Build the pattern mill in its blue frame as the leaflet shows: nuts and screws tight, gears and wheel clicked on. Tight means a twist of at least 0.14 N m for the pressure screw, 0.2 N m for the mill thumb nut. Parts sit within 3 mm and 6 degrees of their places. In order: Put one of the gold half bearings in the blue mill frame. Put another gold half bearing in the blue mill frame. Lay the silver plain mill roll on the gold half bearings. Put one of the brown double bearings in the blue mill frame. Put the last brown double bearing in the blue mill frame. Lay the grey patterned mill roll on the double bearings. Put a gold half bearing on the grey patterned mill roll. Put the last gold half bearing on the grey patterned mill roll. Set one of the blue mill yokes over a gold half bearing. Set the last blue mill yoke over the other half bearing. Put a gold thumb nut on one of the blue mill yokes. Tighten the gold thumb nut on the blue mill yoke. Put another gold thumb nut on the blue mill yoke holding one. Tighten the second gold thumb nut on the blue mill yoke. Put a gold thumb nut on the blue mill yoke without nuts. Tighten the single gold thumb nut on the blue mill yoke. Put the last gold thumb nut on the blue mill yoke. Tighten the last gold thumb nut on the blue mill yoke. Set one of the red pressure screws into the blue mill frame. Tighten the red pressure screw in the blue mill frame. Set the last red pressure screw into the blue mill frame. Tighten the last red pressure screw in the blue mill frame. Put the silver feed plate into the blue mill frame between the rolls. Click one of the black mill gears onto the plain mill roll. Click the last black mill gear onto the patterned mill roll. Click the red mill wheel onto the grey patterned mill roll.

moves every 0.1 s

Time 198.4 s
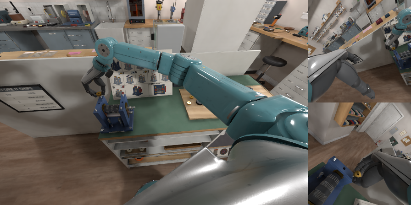C547 R433584339500600501401500488018t515530624i524562625m506563625e525547328 L406515275500600500550500413096t515512623i521394624m504394625e379513214 E470548

R500504500
R500505500
R500505500
R500505500
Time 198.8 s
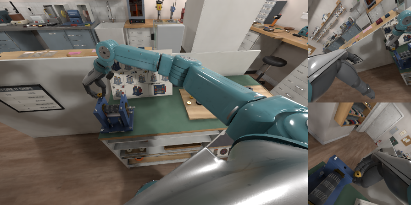C547 R433586339500600501401500488018t515530624i524562625m506563625e526548328 L406515275500600500550500413096t515512623i521394624m504394625e379513214 E470548

hold
R500500500
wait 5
Rt502517495m500493498
Rt501508498i499496499m500497499
Rt500499500i500501500m500500499
Ri500501500m500501500
Rt500499500i500502500m500502500
Rt500498500i500502500m500502500
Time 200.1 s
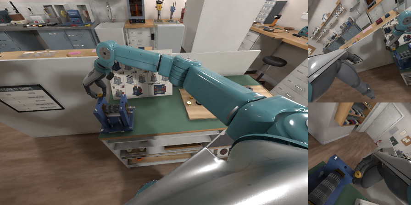C547 R433586339500600501401500488022t515528624i524564626m506565625e526548328 L406515275500600500550500413096t515512623i521394624m504394625e379513214 E470548

Rt500496500i500504500m500504500
Rt500496500i500505500m500504500
Rt501498500
hold
